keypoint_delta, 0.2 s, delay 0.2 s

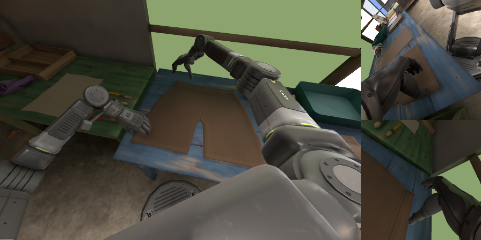R 26 461 651, 5 99 9, -90 0 44, 96, tips 15 -12 123, 21 106 124, 4 106 125, -13 107 122, -28 104 102. L -180 501 262, 0 100 0, -97 0 24, 52, tips 15 -14 124, 21 -80 126, 4 -81 125, -12 -82 121, -28 -83 109. Base. Head -22 52. Camera 1334, 2 83 56, 100 -3 0

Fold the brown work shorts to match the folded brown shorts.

R500507500484500507515500492t500521504i500487503m500492500r500496500l500497502 L500503500496500501505500499t500500500i500500500m500500500r500499500l500500500 B500500500
